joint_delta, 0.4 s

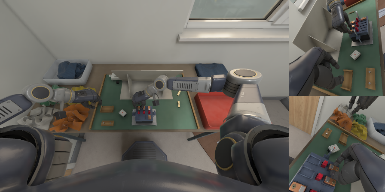R joints 28 77 -109 94 105 -39 -32, 367 37 901, -16 4 -99, 4 100 4, 3, tips 16 33 124, 16 58 125, 7 45 65, -10 42 58, -22 41 53. L joints 96 95 -106 120 113 -44 -45, 339 267 987, 0 0 -100, -57 82 0, 9, tips 15 -29 125, 15 -64 126, 6 -43 74, -10 -41 66, -21 -39 60. Torso joints 625. Base. Head 0 58. Camera 101 1 1472, 53 0 -85, 0 -100 0

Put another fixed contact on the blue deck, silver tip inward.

R499499499499499500500506t500496500i499504500m500500500r500500500l501499501 L500500500500500500500499t500500500i500500500m500500500r500500500l500500500
